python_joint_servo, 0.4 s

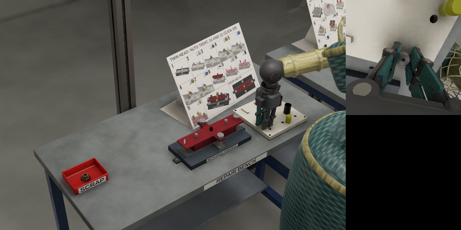R joints 112 70 64 131 -88 -82 -24, 544 -311 40, 0 0 -100, -99 11 0, 21. Torso joints 612. Base. Camera -318 967 1211, 59 -54 -60, -68 -73 0
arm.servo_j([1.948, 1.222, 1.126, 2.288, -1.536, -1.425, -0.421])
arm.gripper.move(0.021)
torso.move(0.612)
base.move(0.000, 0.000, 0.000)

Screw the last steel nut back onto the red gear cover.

arm.servo_j([1.987, 1.218, 1.139, 2.286, -1.493, -1.454, -0.446])
arm.gripper.move(0.000)
